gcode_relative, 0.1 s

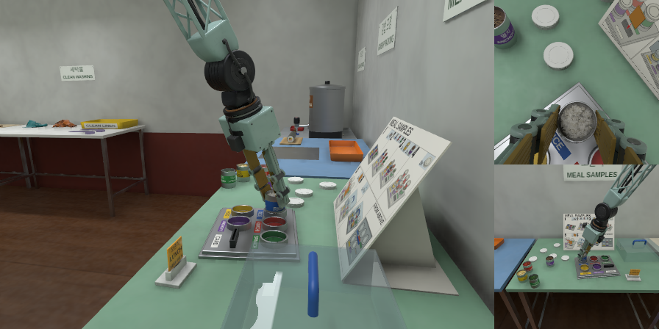R 803 283 924, 36 14 -92, 35 -94 0, 50. Base. Camera 493 -476 1205, 29 93 -23, 95 -30 -2

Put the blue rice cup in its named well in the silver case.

G91 G1 X0.0 Y0.0 Z0.0 A0.0 B0.0 C0.0 S40.7
